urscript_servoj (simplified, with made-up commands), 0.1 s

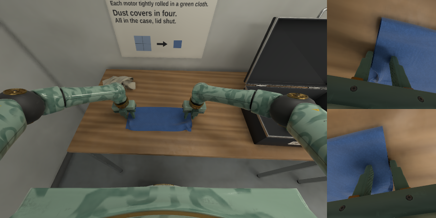R joints 69 25 -97 71 96 -73 -110, 499 -148 17, 1 8 -100, 0 -100 -8, 33. L joints 73 30 -104 71 101 -68 64, 503 196 15, 0 -8 -100, 1 -100 8, 34. Torso joints 399. Base. Head 0 54. Camera 119 0 626, 58 0 -81, 0 -100 0
right: servoj([1.2000, 0.4427, -1.6904, 1.2380, 1.6781, -1.2796, -1.9214])
right: rq_move(178)
left: servoj([1.2661, 0.5230, -1.8095, 1.2379, 1.7579, -1.1846, 1.1087])
left: rq_move(177)
set_torso([0.399])
set_base([0.000, 0.000, 0.0000])
set_head([0.0017, 0.9491])

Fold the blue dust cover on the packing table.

right: servoj([1.1948, 0.4366, -1.6899, 1.2287, 1.6752, -1.2756, -1.9250])
left: servoj([1.2581, 0.5182, -1.8084, 1.2262, 1.7553, -1.1785, 1.1001])
set_base([0.000, 0.000, -0.0001])
